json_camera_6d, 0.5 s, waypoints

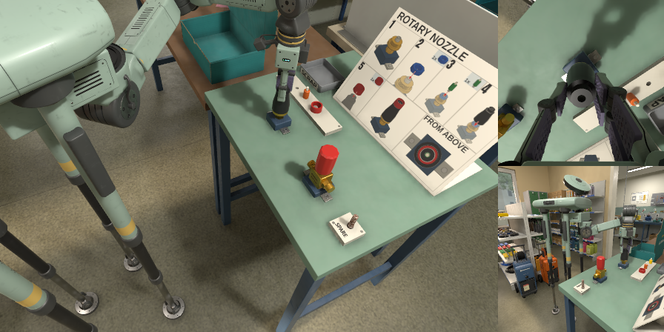R 92 -205 879, -3 60 80, 22 -77 60, 36. Base. Camera 1543, 4 -61 -79
{"arm": {"position": [0.092, -0.205, 0.879], "rotation": [-0.975, -0.196, 0.109, 0.222, -0.772, 0.595], "gripper": 0.036}, "base": [0.000, 0.000, 0.000]}

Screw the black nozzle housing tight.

{"arm": {"position": [0.092, -0.205, 0.879], "rotation": [-0.935, -0.302, 0.186, 0.352, -0.738, 0.575], "gripper": 0.027}, "base": [0.000, 0.000, 0.000]}
